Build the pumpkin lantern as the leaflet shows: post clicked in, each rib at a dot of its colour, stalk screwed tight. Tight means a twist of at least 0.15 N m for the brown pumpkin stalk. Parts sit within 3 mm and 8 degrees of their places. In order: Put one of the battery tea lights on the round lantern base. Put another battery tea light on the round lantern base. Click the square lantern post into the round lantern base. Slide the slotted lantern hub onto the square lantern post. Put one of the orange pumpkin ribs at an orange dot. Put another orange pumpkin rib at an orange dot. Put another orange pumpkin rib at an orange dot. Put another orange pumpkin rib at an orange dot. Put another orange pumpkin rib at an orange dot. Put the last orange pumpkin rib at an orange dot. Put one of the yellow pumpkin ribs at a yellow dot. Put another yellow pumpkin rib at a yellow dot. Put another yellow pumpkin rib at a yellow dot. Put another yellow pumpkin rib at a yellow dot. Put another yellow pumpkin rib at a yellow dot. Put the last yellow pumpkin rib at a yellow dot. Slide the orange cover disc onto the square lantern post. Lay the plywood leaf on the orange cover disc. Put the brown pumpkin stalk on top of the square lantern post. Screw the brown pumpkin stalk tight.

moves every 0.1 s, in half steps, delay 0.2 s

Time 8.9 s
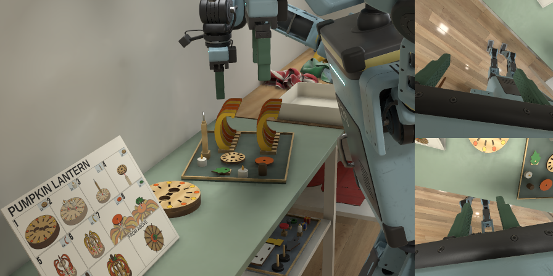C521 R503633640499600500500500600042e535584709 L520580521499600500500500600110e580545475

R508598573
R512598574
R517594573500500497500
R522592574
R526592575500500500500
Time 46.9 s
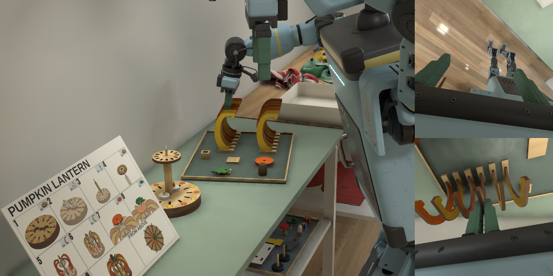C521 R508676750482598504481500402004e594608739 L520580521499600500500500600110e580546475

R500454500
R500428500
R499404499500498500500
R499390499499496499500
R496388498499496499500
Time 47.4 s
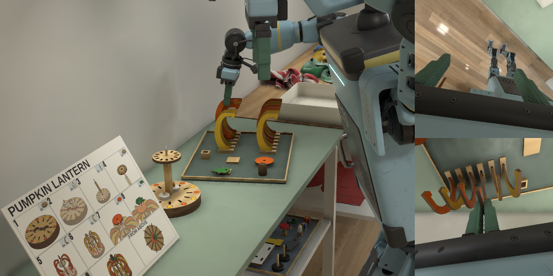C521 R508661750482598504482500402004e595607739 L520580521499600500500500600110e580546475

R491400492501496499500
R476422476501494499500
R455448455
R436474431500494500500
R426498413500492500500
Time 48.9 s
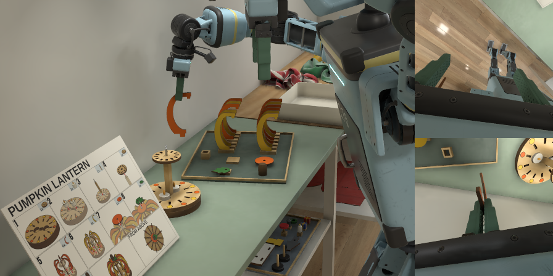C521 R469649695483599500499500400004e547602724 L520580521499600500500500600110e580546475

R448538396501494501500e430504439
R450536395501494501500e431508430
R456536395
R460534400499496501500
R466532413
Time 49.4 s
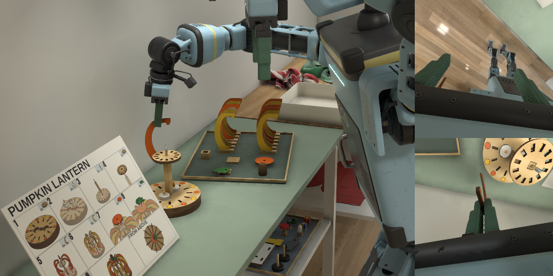C521 R454660664483598500505501400004e529605707 L520579521499600500500500600110e580545475

R475526429500498500500
R487524452
R501526477
R507520493
hold
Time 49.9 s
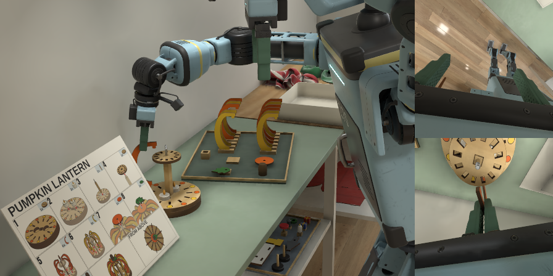C521 R449667647483599499506501400004e521609694 L520580521499600500500500600110e580545475

hold
hold
R500502500499500501500
R500506500
R501510501
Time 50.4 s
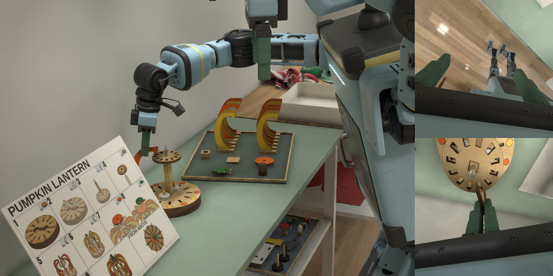C521 R449668647482598499506500400004e521609695 L520580521499600500500500600110e580545475

R500510500
R500510500
R500510500
R500514500
R500510500
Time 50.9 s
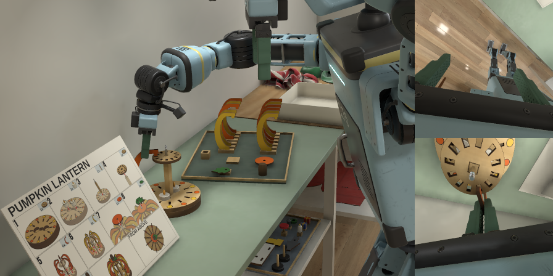C521 R449671647482598499506500400004e521611695 L520580521499600500500500600110e580545475

hold
hold
R500502500500498500515
hold
hold
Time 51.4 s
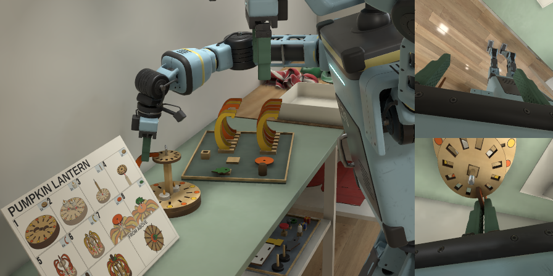C521 R449672647482598499507500400014e521611695 L520580521499600500500500600110e580545475

hold
R500496500
R500478500
R503462503
R514462522500502500500
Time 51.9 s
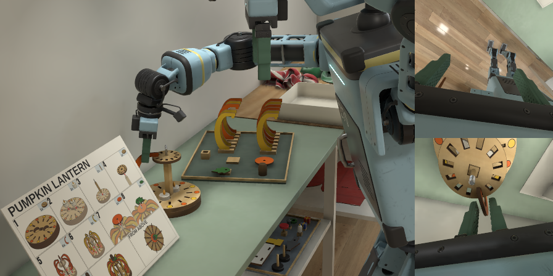C521 R449671647482598498507500400019e521611695 L520580521499600500500500600110e580545475

R531476544
R549484574500504497500
R562490595499506496500
R569492605498506494500e574490584
R570494609499508493500e579490577
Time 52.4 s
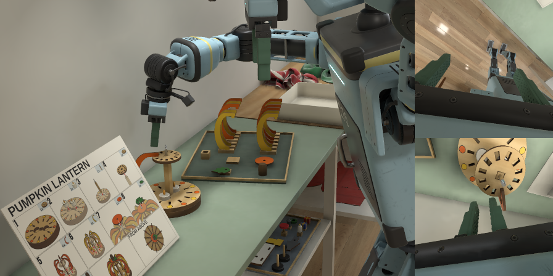C521 R461664665483599499503499400019e531607710 L520580521499600500500500600110e580545475

R568494611499508493500e581494570
R568496611499508493500
R568496611501510492500
R565494610501510492500
R565496610501510492500
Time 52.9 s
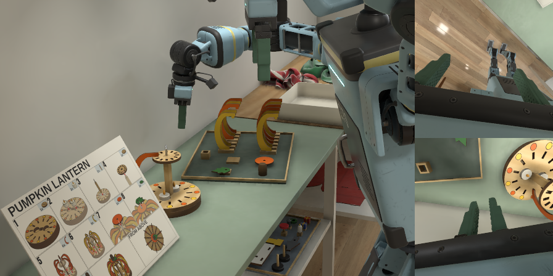C521 R477663693489599499496499400019e553606728 L520580521499600500500500600110e580546475

R563496610499510493500
R561496611499508493500
R562498613501508492500
R561498614502508493500
R558496614500508494500
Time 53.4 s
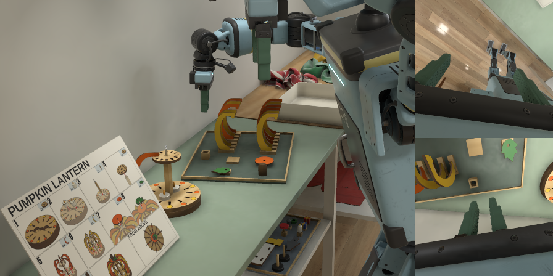C521 R496662726496600499487499401019e573607736 L520580521499600500500500600110e580546475

R555496611500506494500
R552500604502506496500
R543504588
R532506570501502499500
R519512542
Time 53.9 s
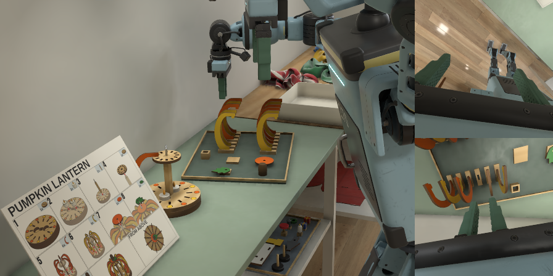C521 R509662754499600500482500402019e585607739 L520580521499600500500500600110e580546475

R509518519
R502516506
hold
R500500500
hold
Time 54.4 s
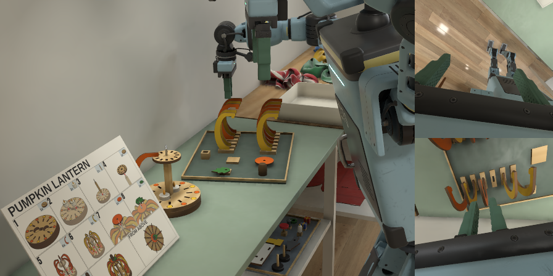C521 R510665758500600500482500402019e586607739 L520580521499600500500500600110e580546475

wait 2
R499514499
R499530499499502499500
R500540500
R501540501
R500534500
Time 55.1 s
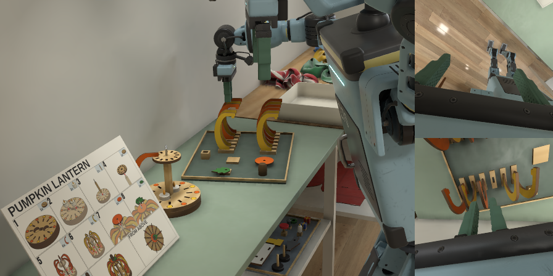C521 R510670758501600500481500402019e585608739 L520580521499600500500500600110e580546475

R500524500
hold
hold
R499500499
hold
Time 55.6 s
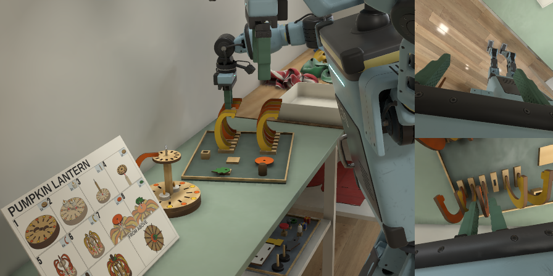C521 R510676758500600500481500402019e585609739 L520580521499600500500500600110e580546475

R500500500499500501481
hold
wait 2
R500498500
R500484500
R500464500
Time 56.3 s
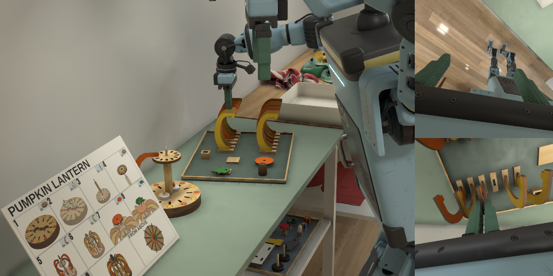C521 R510676758500600499481499402004e585609739 L520580521499600500500500600110e580546475

R499436499500502500500
R499412499500504500500
R496392493501508499500
R493384483501512499500
R485388465500516500500
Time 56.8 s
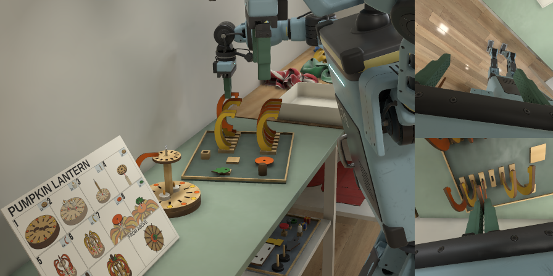C521 R510660757499600499479499402004e586607739 L520580521499600500500500600110e580546475

R476400446500518500500e468482497
R465426421500520497500e462480496
R457452402500520497500
R450482395500522500500
R447502392499522501500
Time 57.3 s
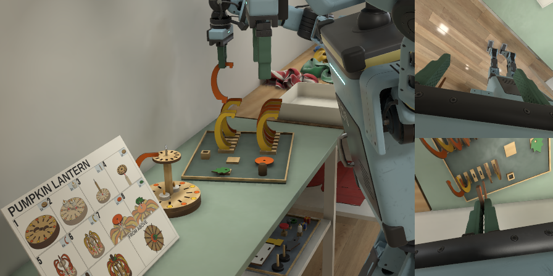C521 R504634743500600500463500407004e577602737 L521580521499600500500500600110e579546475

R446520393500524500500
R444528397500524500500
R441536400500524500500e439494476
R441540400500524500500
R441542403499524501500
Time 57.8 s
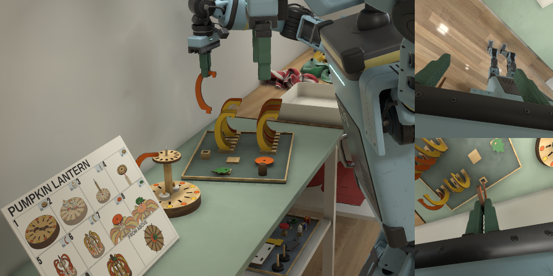C521 R489638711500600500442500419004e562601732 L520580521499600500500500600110e580545475

R439546404499522501500
R438548408500522500500
R435548408500522500500
R433550409501520501500
R433550412501518501500
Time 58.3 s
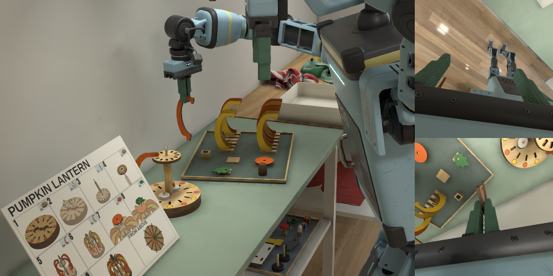C521 R472650685501600500426500433004e541603720 L520580521499600500500500600110e580545475

R436548418501514501500
R441542427500512503500e443512433
R457538442499510501500e460510445
R473534457500506500500
R490532474501504501500
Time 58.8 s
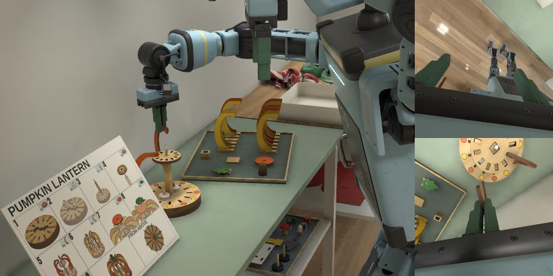C521 R457662665500600500418500443004e525607702 L520580521499600500500500600110e580546475

R502530485
R505516493499500501500
R501506499
hold
hold
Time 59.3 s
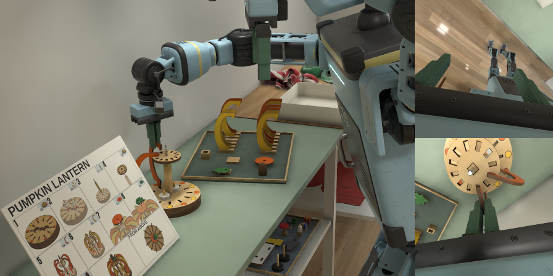C521 R456668660499600500417499445004e523610699 L520580521499600500500500600110e580545475

R501502501
R503504503499500501500
R503506503
R501508501
R500510500
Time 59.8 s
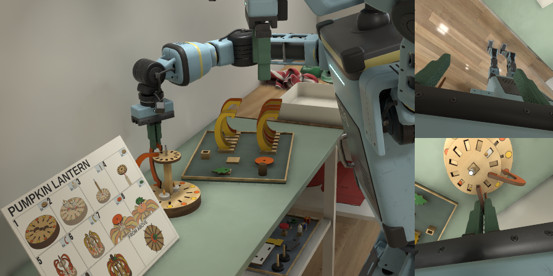C521 R456669660499600499417499445004e524610700 L520580521499600500500500600110e580545475

R500510500
R500510500
R500510500
hold
R500502500
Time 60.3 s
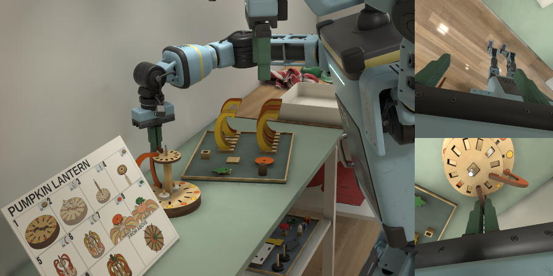C521 R456672660499600499417499445004e524612700 L520580521499600500500500600110e580545475

hold
hold
R500502500500500500515
hold
hold
hold
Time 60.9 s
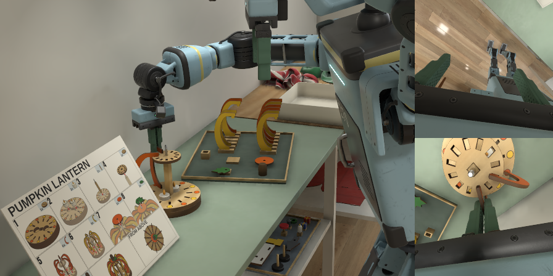C521 R456672660499600499417499445019e524612700 L520580521499600500500500600110e580545475

R500488500
R500468500
R509460508500498500500
R528470523501496501500
R551486546501492504500
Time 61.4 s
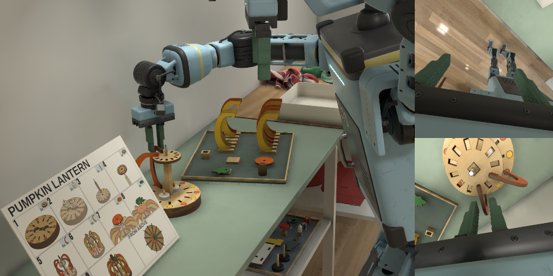C521 R457667661499600499417499444019e524610701 L520580521499600500500500600110e580545475

R572494567500486506500
R587498578501480507500
R593500581502478506500
R591500582504476507500
R591498582504474507500
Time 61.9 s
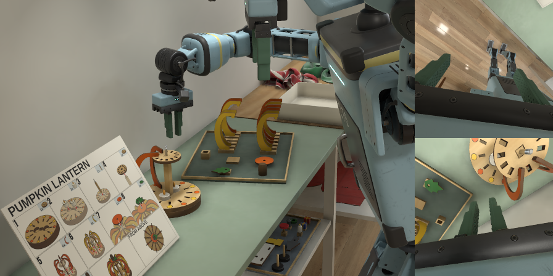C521 R474665676493600500425495434019e544609722 L520580521499600500500500600110e580545475

R591498582505474509500
R590498584505472509500
R590496584505472509500
R590496584507472507500
R588496585508472509500
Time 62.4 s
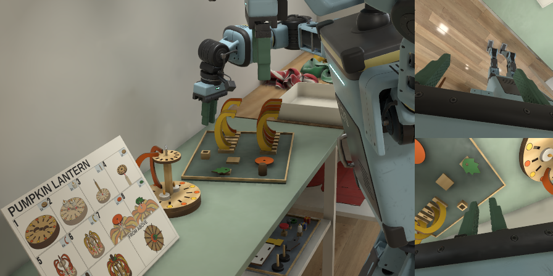C521 R500665701484599502446493416019e577608737 L520580521499600500500500600110e580545475

R587494583508474509500e637496501
R588492585508474509500e633502487
R588492585508476506500e627500478
R587492583508478506500e620500469
R584492580507480507500e606500463
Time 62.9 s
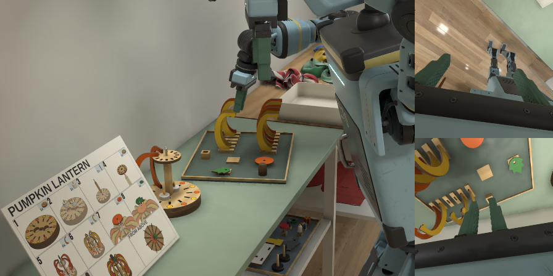C521 R524663725475597505468496405019e614607737 L520580521500600500500500600110e579546475

R576498571505484503500e586502464
R560498559504488502500
R540506542503494503500
R523516523501498501500
R509516508
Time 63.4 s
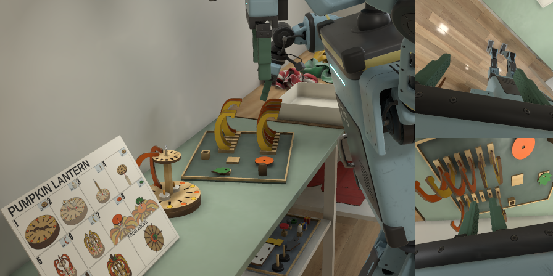C521 R541662742470595505481499402019e635607729 L521580521499600500500500600110e580545475

R501508501
hold
R500500500
hold
R499508501
